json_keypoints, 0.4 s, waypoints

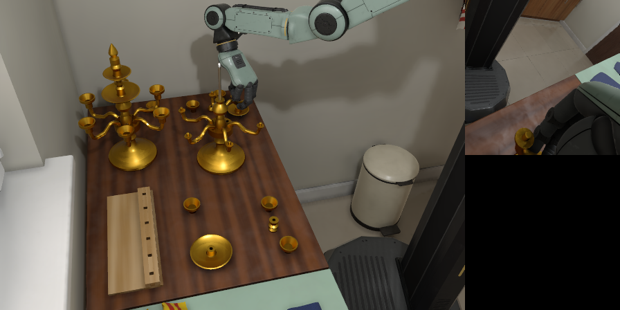R 587 -207 178, 11 -2 -99, -63 77 -9, 6, tips 19 44 148, 31 68 150, 8 69 150, -13 52 67. Base. Camera 553 948 1009, 4 -74 -68, -100 -5 0
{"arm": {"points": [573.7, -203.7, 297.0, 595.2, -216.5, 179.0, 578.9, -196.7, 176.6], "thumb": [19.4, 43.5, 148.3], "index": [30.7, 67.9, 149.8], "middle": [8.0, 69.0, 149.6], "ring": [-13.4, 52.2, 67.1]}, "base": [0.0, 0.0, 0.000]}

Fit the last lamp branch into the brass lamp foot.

{"arm": {"points": [570.3, -183.2, 291.4, 586.6, -199.4, 173.2, 572.7, -185.2, 171.1], "thumb": [22.7, 67.4, 139.3], "index": [28.5, 55.5, 144.9], "middle": [7.2, 58.2, 144.0], "ring": [-13.3, 52.3, 67.1]}}
